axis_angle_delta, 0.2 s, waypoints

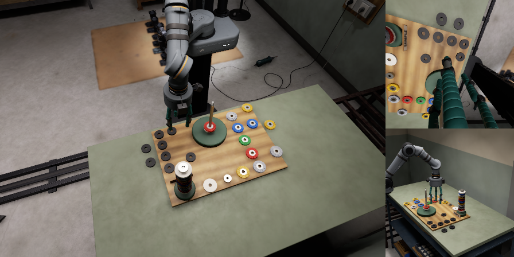R 498 -257 185, -4 -5 -100, -55 -83 6, 66. Base. Camera 1012 -372 914, -53 19 -83, 33 94 0

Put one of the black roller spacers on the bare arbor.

position: 0.0 -5.2 -8.3; rotation: 0.38 -0.39 -0.84 4.2
base: 0.0 -0.1 0.0
